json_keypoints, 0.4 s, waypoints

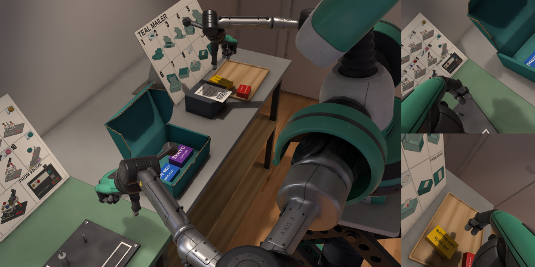R 562 -406 878, -1 0 -100, -6 -100 0, 70, tips 15 4 124, 24 89 126, 7 89 126, -10 40 66, -22 39 60. L 475 315 885, -1 -1 -100, -97 26 0, 56, tips 15 -12 125, 23 -83 125, 6 -82 125, -9 -40 65, -22 -39 59. Base. Camera 12 793 1635, 36 -68 -64, -89 -46 -1
{"right": {"points": [562.5, -406.3, 997.6, 564.7, -361.1, 877.7, 558.9, -451.3, 877.6], "thumb": [15.1, 4.0, 124.5], "index": [24.0, 89.4, 125.7], "middle": [6.6, 89.2, 125.7], "ring": [-10.0, 40.2, 65.9], "little": [-21.5, 38.8, 59.8]}, "left": {"points": [475.3, 316.6, 1004.8, 437.9, 325.2, 884.9, 511.5, 305.8, 884.7], "thumb": [14.8, -11.5, 124.6], "index": [23.3, -82.7, 124.9], "middle": [5.9, -82.5, 125.1], "ring": [-9.5, -40.0, 65.4], "little": [-21.5, -39.2, 59.2]}, "base": [0.0, 0.0, 0.000]}

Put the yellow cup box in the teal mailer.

{"right": {"points": [575.8, -443.0, 975.5, 588.7, -400.3, 855.2, 563.0, -487.4, 855.8], "thumb": [15.3, 4.5, 124.4], "index": [24.0, 89.9, 125.6], "middle": [6.6, 89.4, 125.7], "ring": [-10.1, 40.1, 65.1], "little": [-21.1, 39.2, 59.5]}, "left": {"points": [475.4, 316.4, 1004.8, 438.0, 325.0, 884.9, 511.6, 305.5, 884.7], "thumb": [14.9, -11.6, 124.7], "index": [23.2, -83.2, 125.5], "ring": [-9.5, -40.0, 65.5], "little": [-21.2, -39.2, 59.8]}}
